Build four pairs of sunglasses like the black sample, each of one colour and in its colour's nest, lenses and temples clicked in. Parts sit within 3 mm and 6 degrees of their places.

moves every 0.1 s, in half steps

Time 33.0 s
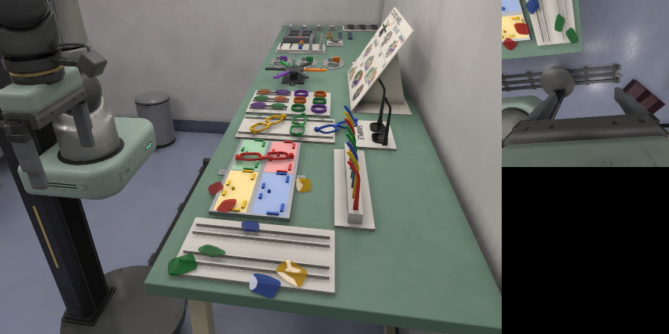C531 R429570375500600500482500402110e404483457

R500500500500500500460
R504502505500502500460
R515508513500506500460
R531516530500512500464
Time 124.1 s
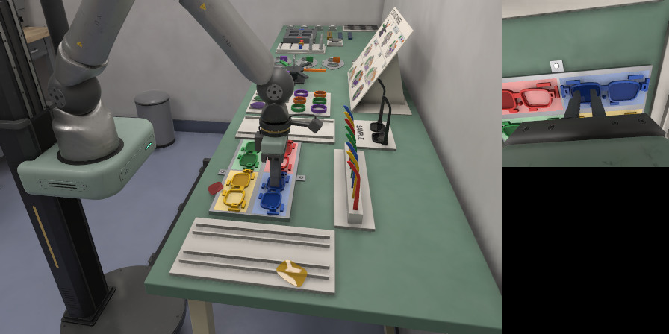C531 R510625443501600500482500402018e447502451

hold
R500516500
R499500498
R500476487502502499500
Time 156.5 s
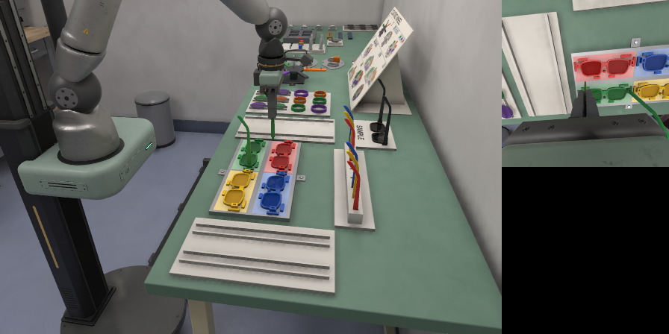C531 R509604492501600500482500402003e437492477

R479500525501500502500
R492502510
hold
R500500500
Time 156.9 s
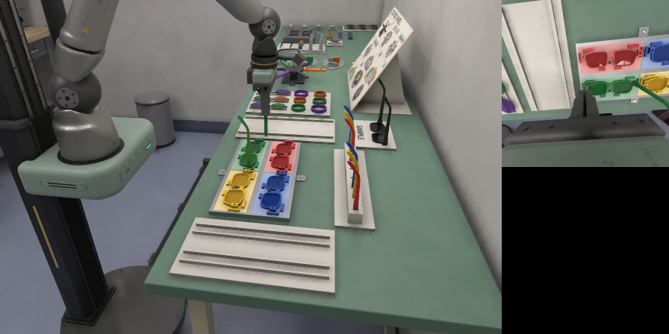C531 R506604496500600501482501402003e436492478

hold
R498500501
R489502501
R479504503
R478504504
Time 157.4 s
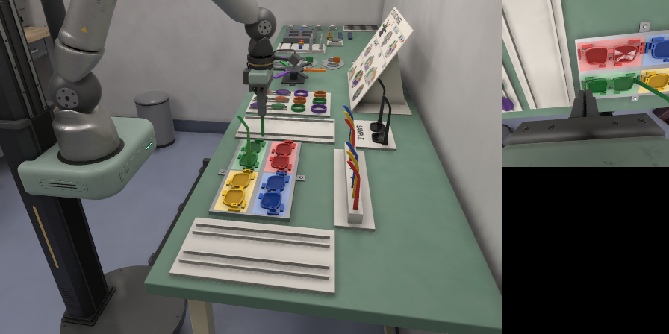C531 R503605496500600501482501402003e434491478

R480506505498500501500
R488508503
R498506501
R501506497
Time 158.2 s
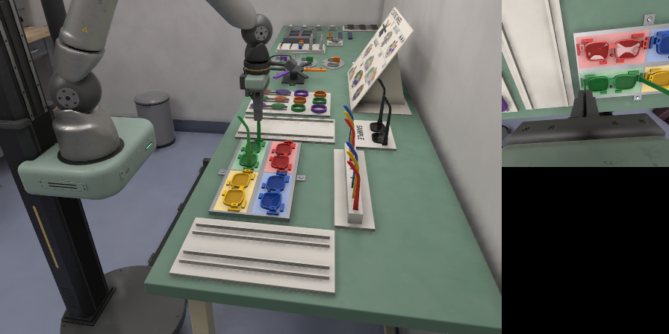C531 R501608496500600500482500402003e435491478

R500514500
R500516500
R500514500
R500508500
R500502500
R500500500
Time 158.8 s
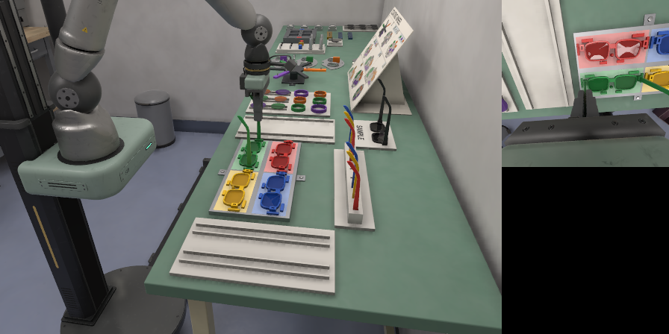C531 R501608496500600500482500402003e435491478

hold
hold
R500500500500500500511
hold
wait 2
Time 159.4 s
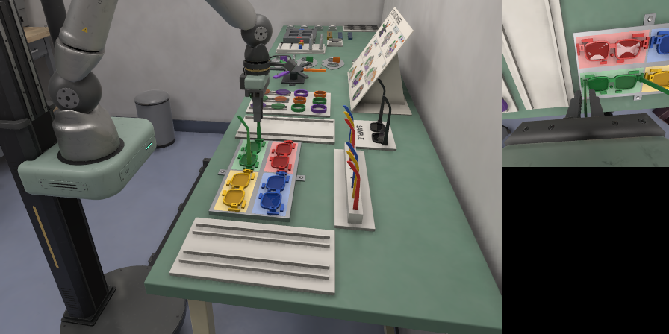C531 R501608496500600500482500402014e435491478

R508500498
R521500497
R542502487
R568502475
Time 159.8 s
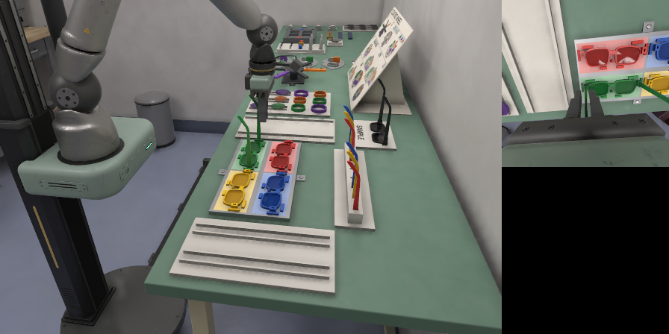C531 R506608495500600500482500402014e438493478

R586504462
R594504450501498497500
R597504442
R596504440499500498500
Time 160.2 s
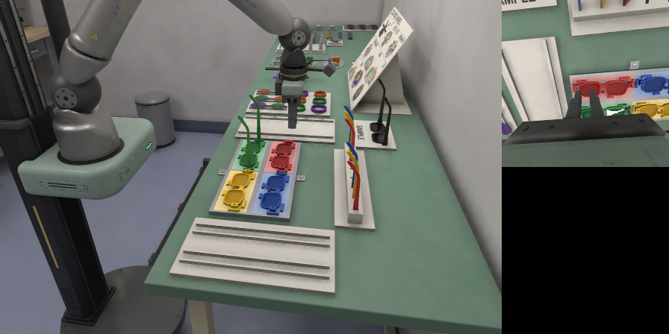C531 R527609485501600500483500402014e451501474

R591506445499500498500
R587506449
R569504459
R546504472499500498500
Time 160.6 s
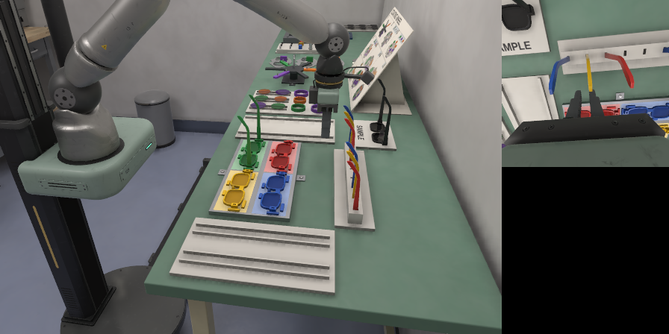C531 R545610473501600500483500402014e463512469

R524500485
R508500494
hold
hold
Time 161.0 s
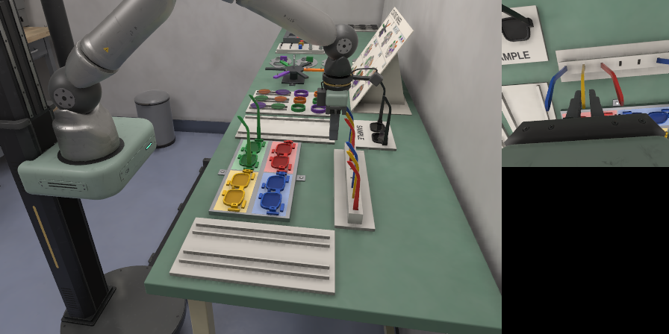C531 R548611471502600500483500402014e465515468

R511500499
R522500496
R536502492
R547500492499500498500
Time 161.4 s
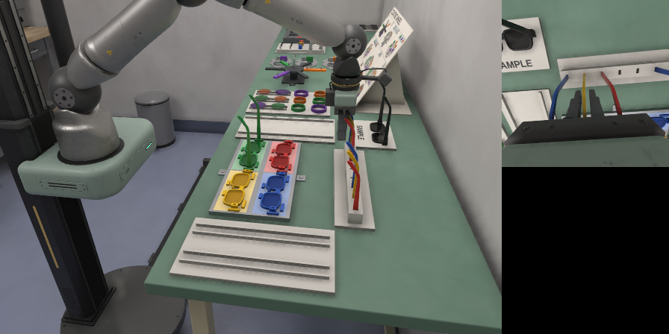C531 R554610470502600500483500402014e468518468

R541502492
R526500495
R512500497
hold
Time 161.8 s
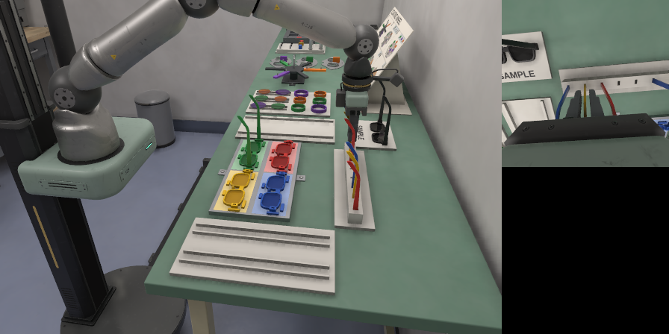C531 R559611469502600499483500402014e472524468

R500500500
R500500500500500500486
R500500500
hold
hold
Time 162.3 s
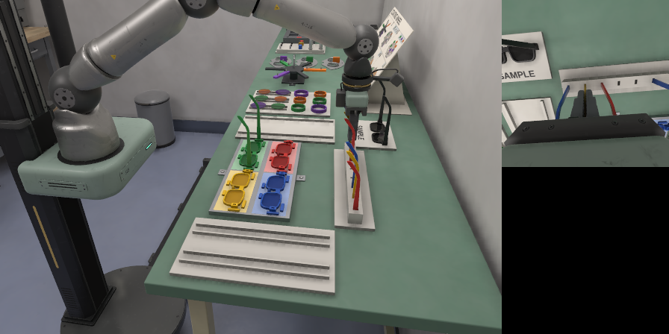C531 R559611469502600499483500402003e472524468

hold
hold
R500490500
R500478500
R500466500
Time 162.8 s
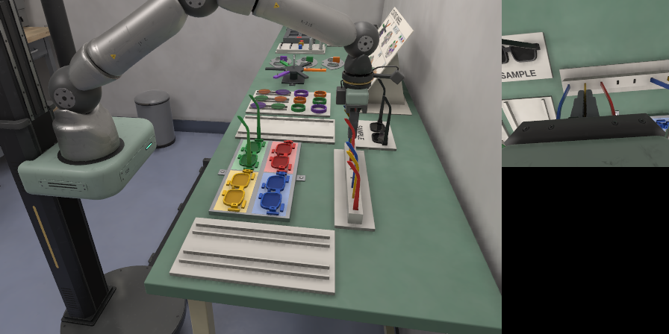C531 R559608469502600499483500402003e471523468

R500462500
R498468501
R496478502
R487490501
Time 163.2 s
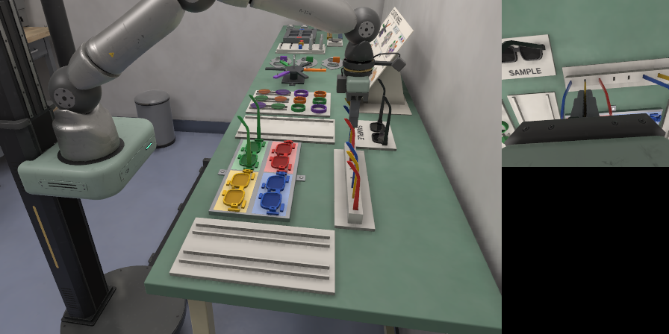C531 R559601469502600499483500402003e470521468

R472498502
R446500497
R421502490
R405504480
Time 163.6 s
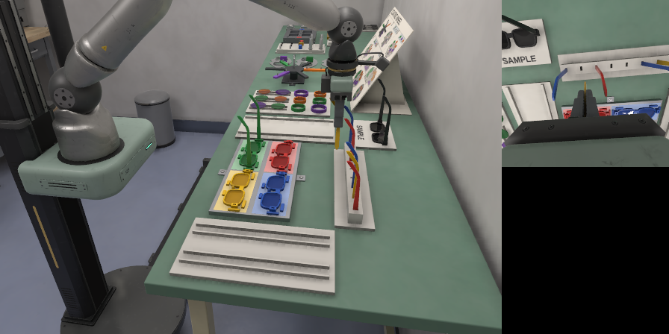C531 R547601468503600499483500402003e461511468

R399506472501500502500
R397506468
R399506467501502502500
R399506467
